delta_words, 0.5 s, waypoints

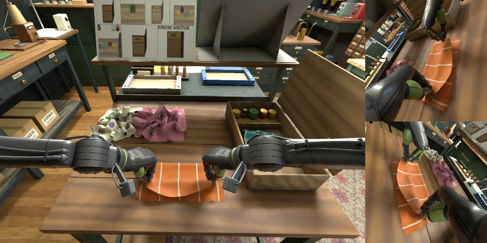R 97 480 297, -1 100 1, -71 -1 71, 0, tips 14 40 125, 21 51 126, 4 49 126, -13 47 122, -28 49 110. L -105 480 292, 0 100 2, -71 1 -71, 0, tips 14 -42 125, 21 -47 125, 4 -49 126, -13 -47 122, -28 -49 109. Base. Head 0 40. Camera 539, 1 65 76, 100 -1 0

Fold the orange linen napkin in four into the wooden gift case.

R down 5 near 7 tipaway 0t504533484i498481491m501490494r500500500l500500500 L down 6 near 7 tipaway 0t505469484i498515492m500511494r500499500l500500500 B500500500
